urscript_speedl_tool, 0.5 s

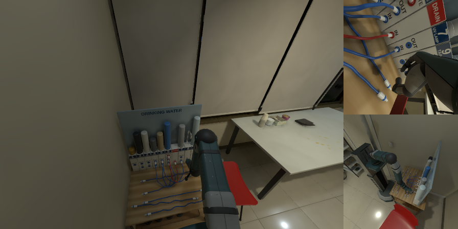R 168 919 592, 32 92 23, -39 -9 91, 11, tips 17 28 106, 18 66 108, 7 44 74. Camera 1775, 0 54 84, 100 0 0

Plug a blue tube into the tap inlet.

speedl(in_tool([-0.021, -0.018, 0.042, -0.04, -0.37, -0.38]), a=5)
rq_move(225)
set_thumb([0.000, 0.000, 0.000])
set_index([0.000, 0.000, 0.000])
set_middle([0.000, 0.000, 0.000])
